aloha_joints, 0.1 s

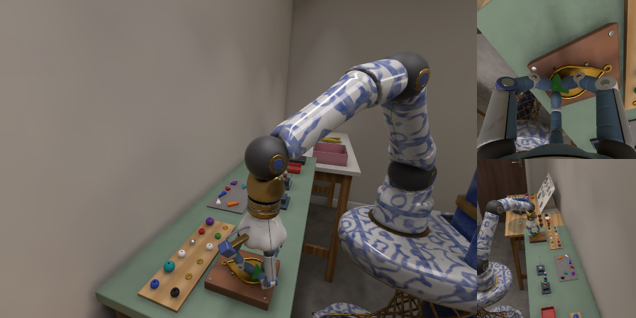R joints -51 35 -11 86 7 59 100, 442 355 35, 1 0 -100, 48 -88 0, 16, tips 0 -16 132, 15 8 133, -14 7 132. Torso joints 504. Base. Camera 397 710 405, 24 -92 -32, -97 -25 1
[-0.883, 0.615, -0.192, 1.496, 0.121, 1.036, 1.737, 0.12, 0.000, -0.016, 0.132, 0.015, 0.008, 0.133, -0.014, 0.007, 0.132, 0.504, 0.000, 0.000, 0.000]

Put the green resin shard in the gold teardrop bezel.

[-0.883, 0.621, -0.191, 1.499, 0.123, 1.026, 1.736, 0.01, 0.000, -0.014, 0.131, 0.012, 0.006, 0.131, -0.011, 0.007, 0.130, 0.504, 0.000, 0.000, 0.000]
